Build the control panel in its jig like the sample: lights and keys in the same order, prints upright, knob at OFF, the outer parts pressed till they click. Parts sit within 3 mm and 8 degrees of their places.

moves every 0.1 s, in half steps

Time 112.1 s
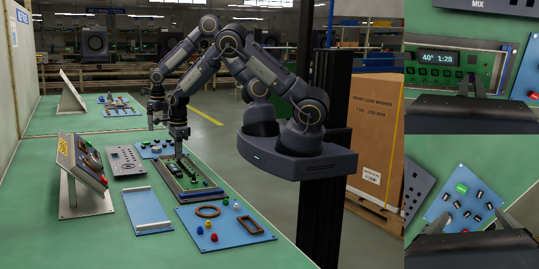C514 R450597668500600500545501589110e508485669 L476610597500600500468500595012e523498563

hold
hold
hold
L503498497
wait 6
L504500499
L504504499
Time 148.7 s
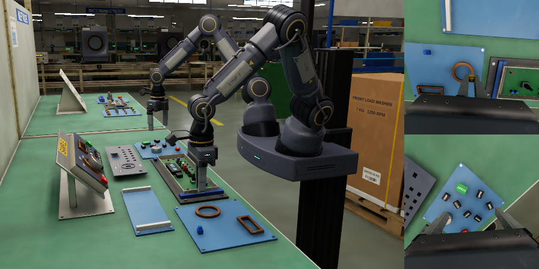C514 R450597668500600500545500589110e508485669 L497601503500600499470501595012e553488510

L481498626502498499500
L483500621
L482500623
L481498621
L480498622501498502500
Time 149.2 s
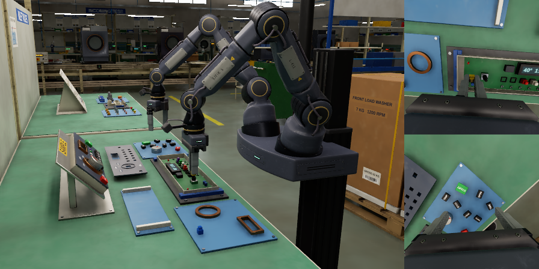C514 R450597668500600500545500589110e508485669 L491601537501600500469500595012e545486524

L482502623e461506554
L484510618
L484520607
L487530587
L492536561500498500500
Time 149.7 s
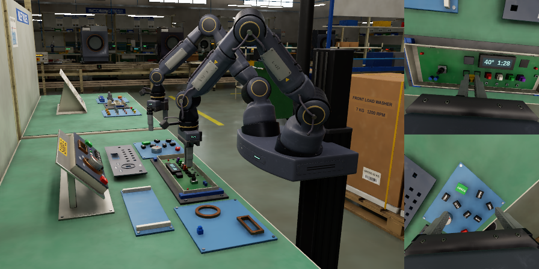C514 R450597669500600500545501589110e508485669 L487607565500600499469501595012e534489540

L495526532
L499514513
L501504502
hold
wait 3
L503498497
